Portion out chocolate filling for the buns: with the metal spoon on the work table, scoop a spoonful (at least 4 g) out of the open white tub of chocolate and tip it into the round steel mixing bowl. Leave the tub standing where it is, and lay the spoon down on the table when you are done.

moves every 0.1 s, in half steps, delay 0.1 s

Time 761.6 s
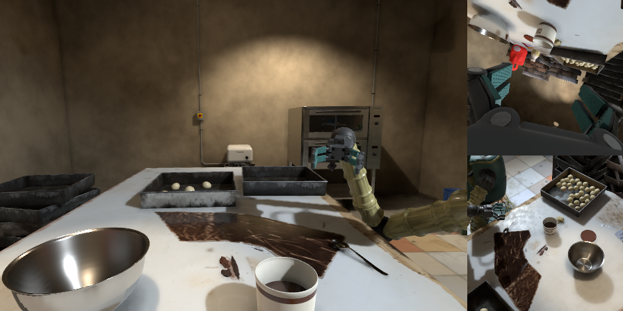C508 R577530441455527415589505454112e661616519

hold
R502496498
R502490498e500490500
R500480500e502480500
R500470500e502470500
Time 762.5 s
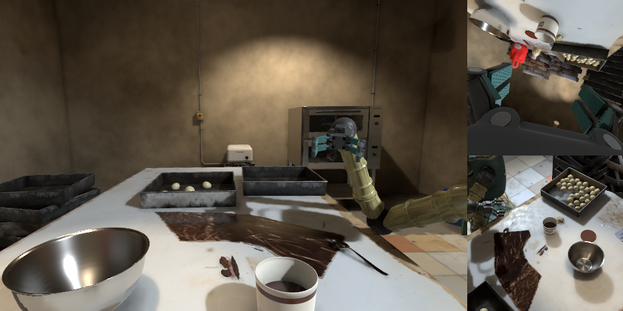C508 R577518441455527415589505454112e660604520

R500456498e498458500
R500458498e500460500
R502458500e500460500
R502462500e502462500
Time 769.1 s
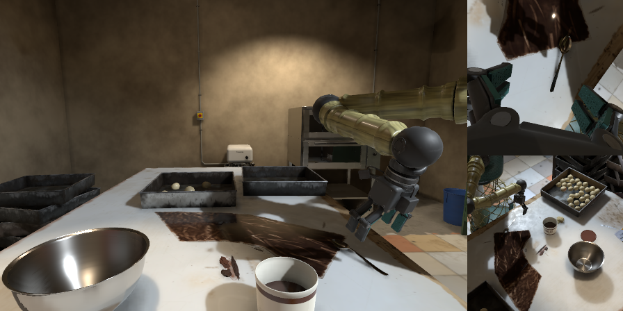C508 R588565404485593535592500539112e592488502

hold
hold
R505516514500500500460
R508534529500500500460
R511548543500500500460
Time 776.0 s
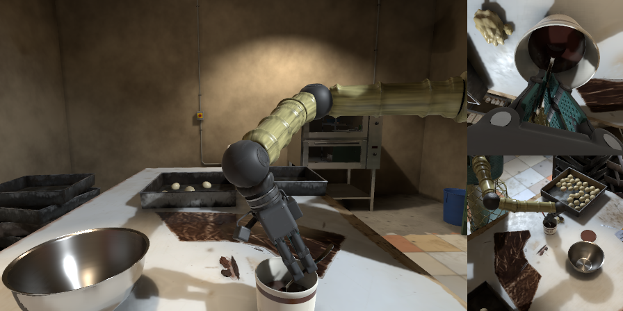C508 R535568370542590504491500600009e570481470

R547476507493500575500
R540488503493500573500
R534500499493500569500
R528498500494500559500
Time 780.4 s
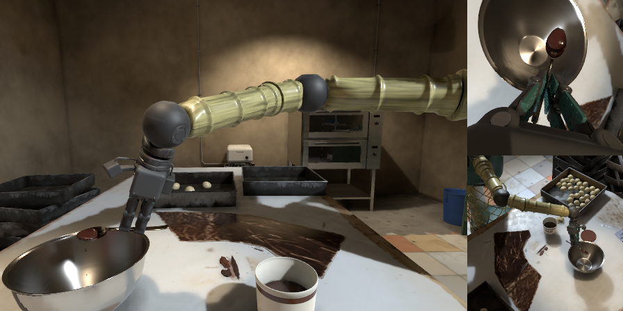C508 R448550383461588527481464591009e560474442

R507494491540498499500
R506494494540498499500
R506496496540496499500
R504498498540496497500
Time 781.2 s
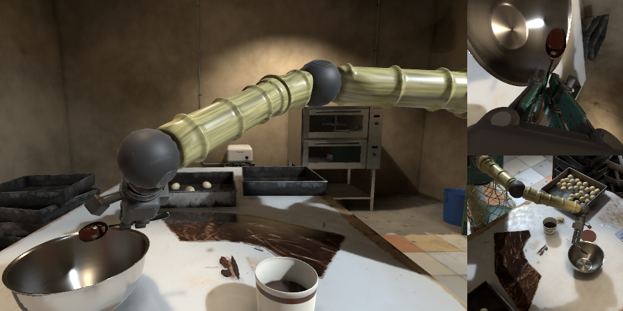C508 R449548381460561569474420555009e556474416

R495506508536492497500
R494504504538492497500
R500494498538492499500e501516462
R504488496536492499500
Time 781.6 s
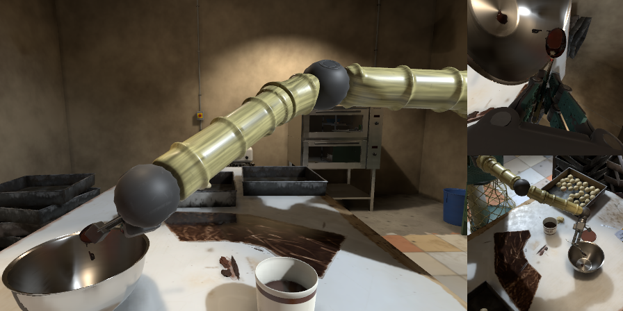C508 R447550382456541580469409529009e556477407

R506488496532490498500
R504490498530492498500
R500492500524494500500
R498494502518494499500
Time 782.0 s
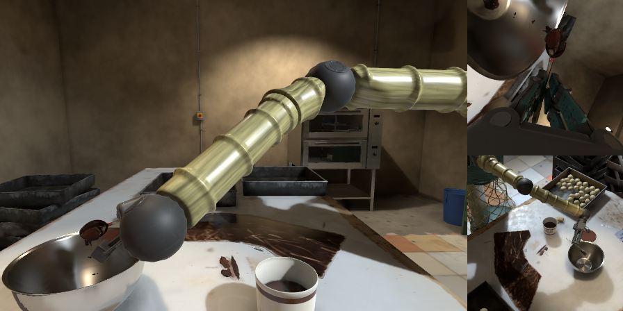C508 R448547382452521585467406505009e556479402

R498492502514496499500
R502488498512496499500
R504486498512496499500
R504488498512496499500
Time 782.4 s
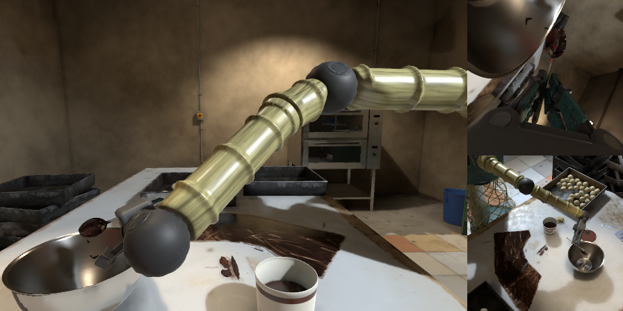C508 R447546382449513585466406494009e557478401

R500490500512496501500
R500490500510496501500
R500490500510496499500e501488490
R502488500512496499500e503484484
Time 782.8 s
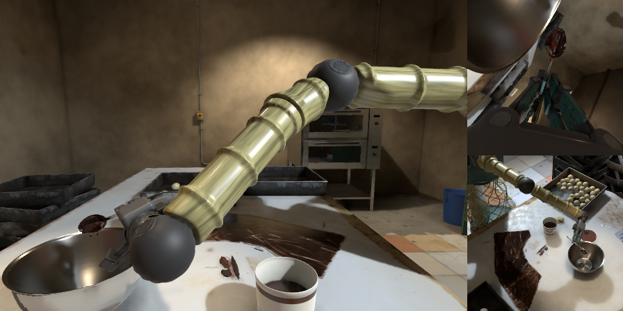C508 R447544382446506584466407485009e557477399

R502488498510496499500e503484484
R502490500510496499500e501488488
R500490500510496499500e503486486
R500488500510496499500e503486488
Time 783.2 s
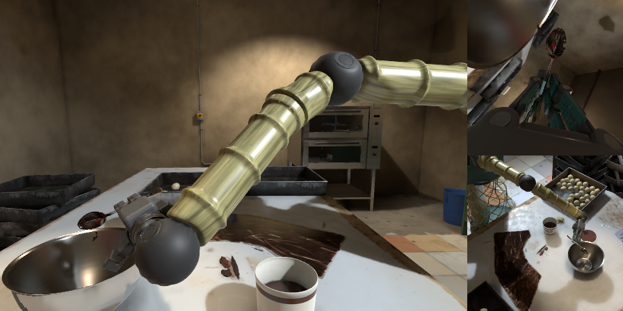C508 R447542382443500582466409476009e557473396

R502488498510496499500e503486486
R502490500510496499500e501490486
R502492500508496499500e503486484
R502494500506498500500e503490486
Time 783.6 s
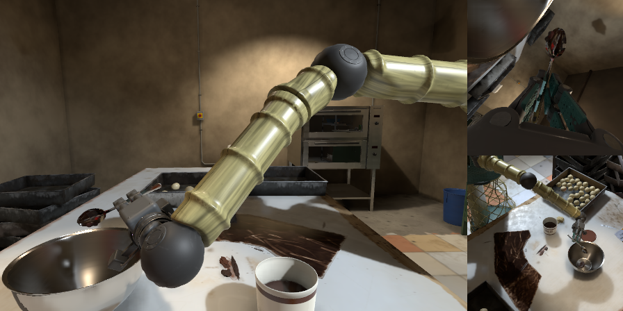C508 R447540382441494580466411468009e558470393

R502494498504500500500e501498492
Re500502498
hold
hold
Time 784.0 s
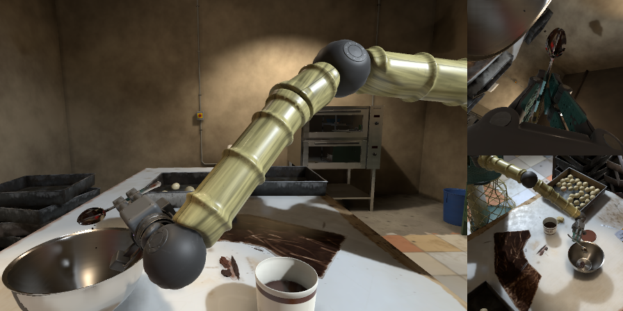C508 R447540382440493580466412466009e558470392

hold
hold
R502496500
R504496502
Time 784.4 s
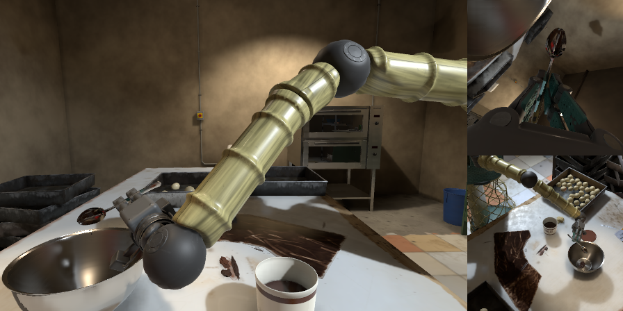C508 R447540382440493580466412466009e558470392

hold
hold
hold
hold
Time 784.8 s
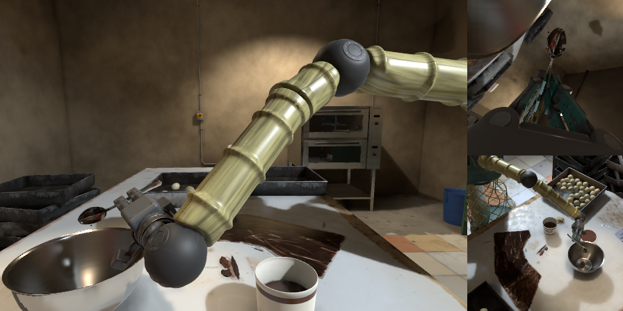C508 R447540383440493580466412466009e558470393

hold
hold
hold
hold
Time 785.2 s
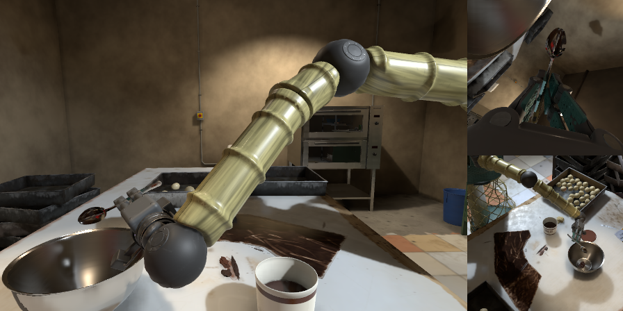C508 R447540383440493580466412466009e558470393

R502502498492502503500
R502508498482506503500
R504514500474508502500
R504516500470510502500
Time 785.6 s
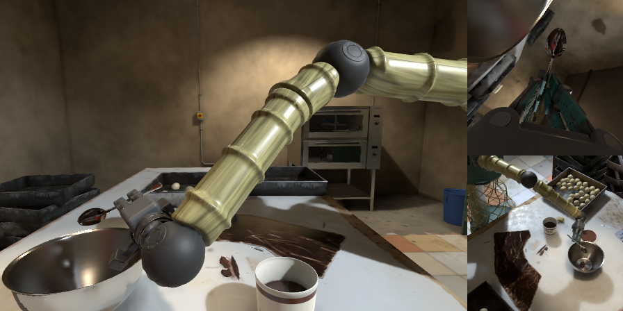C508 R447541382443499582466409475009e558470394

R504516500468512502500
R502518498466512502500
R504518498464510503500
R504516500464510503500
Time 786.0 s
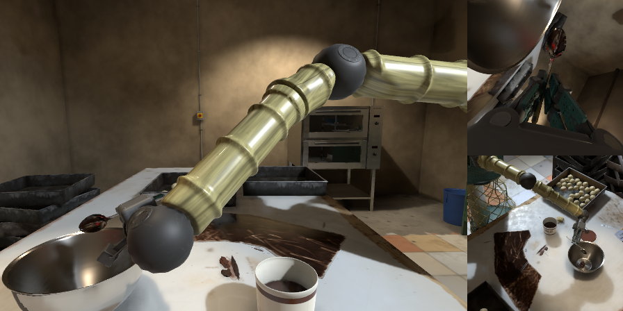C508 R448546382450519585467406501009e557471397

R504512500464512503500
R502508498464510501500
R502506498464508501500
R504502500464508503500
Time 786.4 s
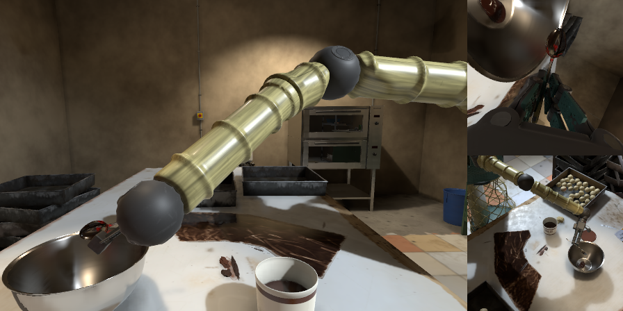C508 R448549382456541580469409529009e557470404

R504500502464508503500
R502500500464508503500
R502498502464508503500
R504498506464506503500
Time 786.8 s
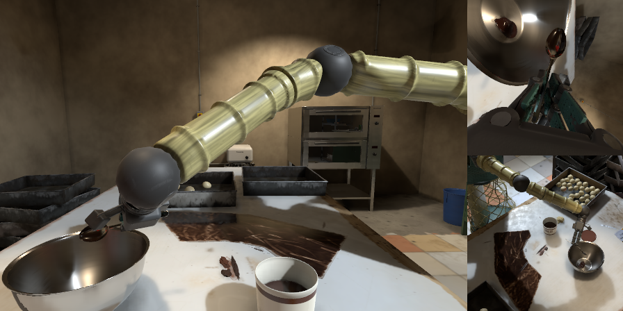C508 R448549382460560569474420554009e557467414

R508498522464508503500
R511496537464510505500
R516498557466512504500
R522498575466512506500
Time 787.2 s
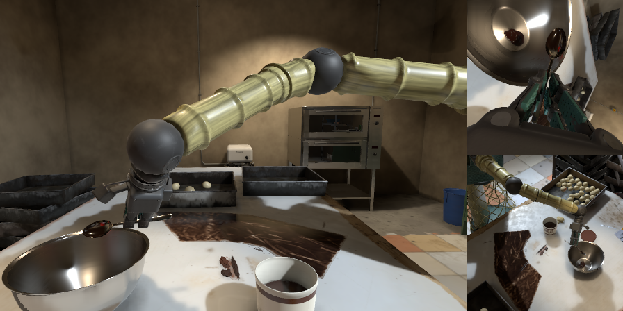C508 R450549388462576553481437575009e559465433

R522498585466514506500
R523502589466514506500
R522514587466514506500
R524528580466514506500
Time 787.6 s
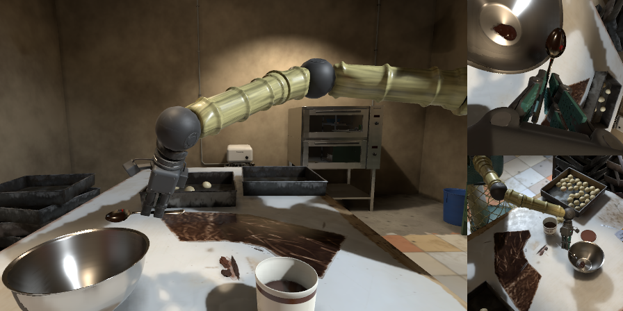C508 R455550406462585536492458590009e567468461

R521542573466516506500
R521554567468516506500
R521560561468514506500
R520562557470512506500
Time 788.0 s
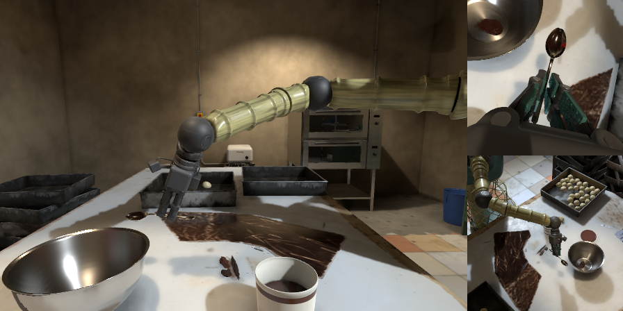C508 R458561422461590519504481598009e576477481

R519564545474510506500
R518566529482508505500
R515564513490504503500
R512556501496502502500
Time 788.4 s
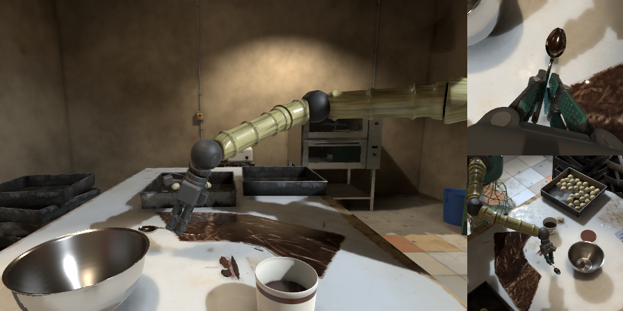C508 R460577432459591506512499599009e582483490

R514542495
R516528493500500500500
R515516491
R513508491
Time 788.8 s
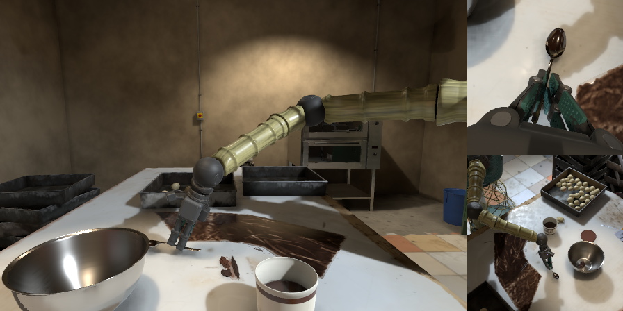C508 R460587433458591505513501599009e581483489

R513504491
hold
hold
hold
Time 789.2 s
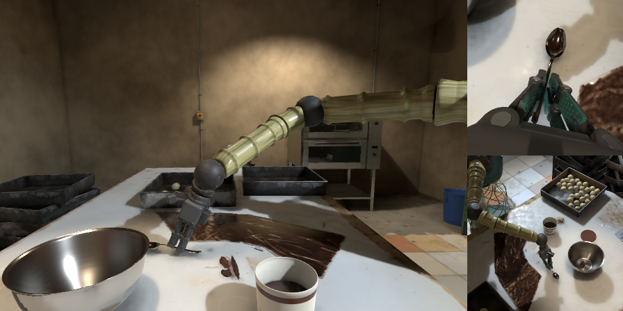C508 R460587432458590505513501599009e581483489

R510506497
hold
R512508497
R514512497
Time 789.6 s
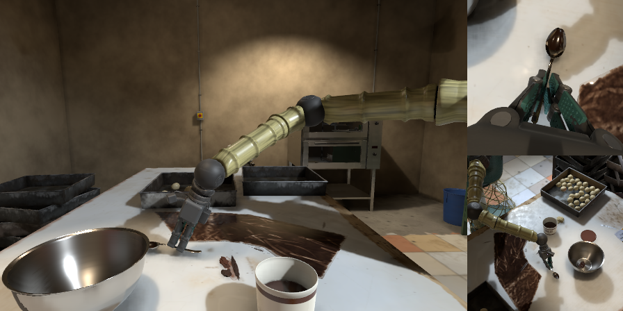C508 R461587432458590505513501599009e581483489

R514514497
R512512497
hold
hold
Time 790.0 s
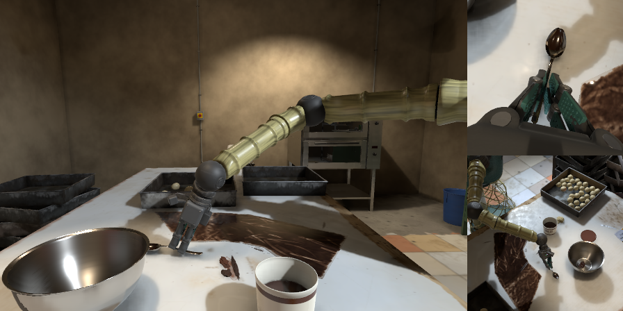C508 R461588432458591505513501599009e581483489

R510504497
hold
R510504497500500498540
R510504497500500498540
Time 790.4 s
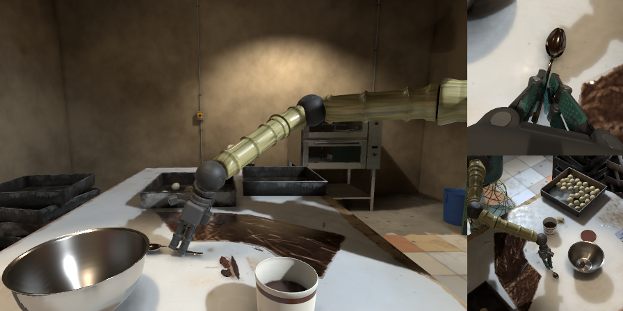C508 R461588432458591505513501599009e581483489

R510506497500498498540
R508506497502498498540
R508504499502500498540
R508504497500500498540
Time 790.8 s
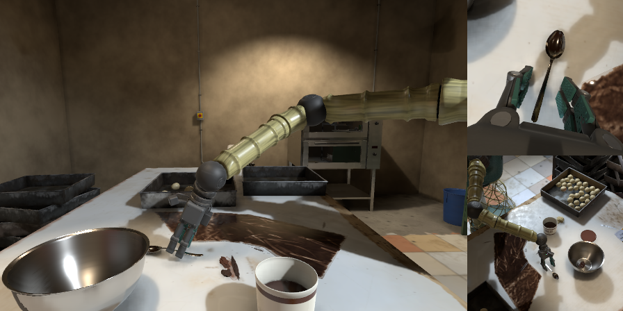C508 R462588432458590505513500599067e581483488

R508504497500500498536
R508504497
hold
hold
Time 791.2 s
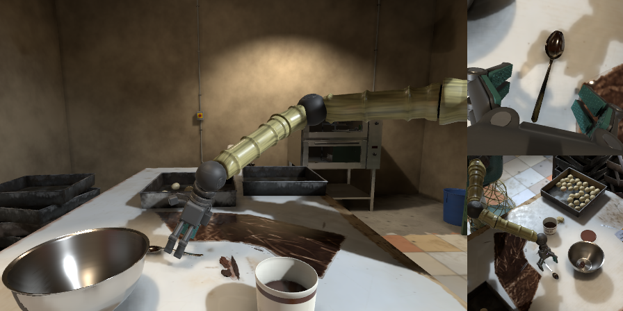C508 R462588432458591505513500599112e581483488

hold
hold
R512492497
R516472497
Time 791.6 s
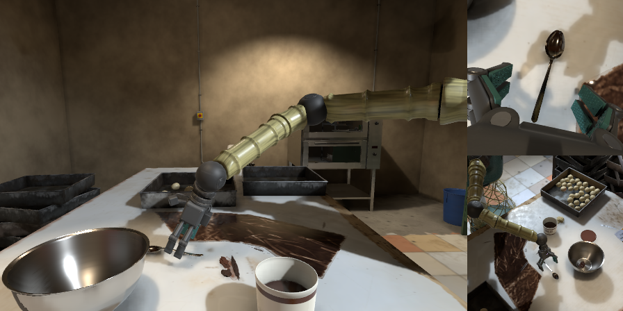C508 R462588432458591506513500599112e581483489

R522450496
R526434496
R528426494
R528424494
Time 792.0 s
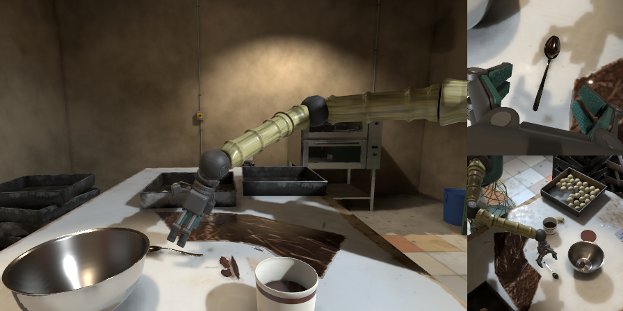C508 R465576432458590505513500599112e586485496

R526432494
R524442494
R516462495
R508486495
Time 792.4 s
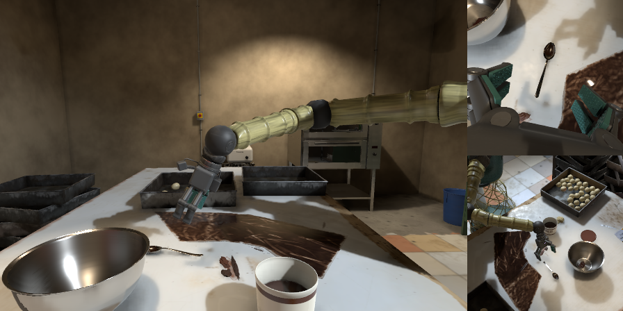C508 R469561432458591505513500599112e590488500

hold
hold
R504504498
hold
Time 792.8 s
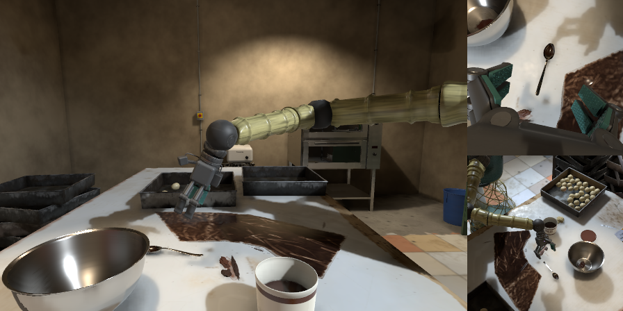C508 R470560431458591506513500599112e590488500

hold
R500500496
R498500496
hold
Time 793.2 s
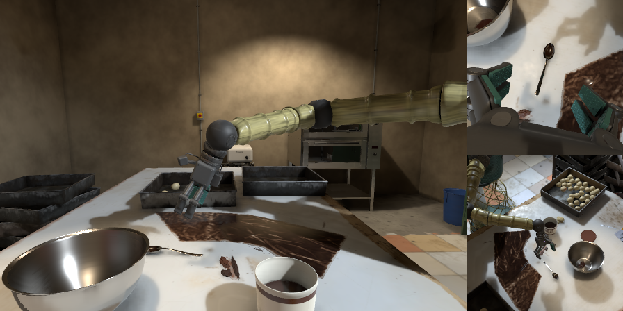C508 R469560431458591505513500599112e590487499

R504502496
hold
hold
hold
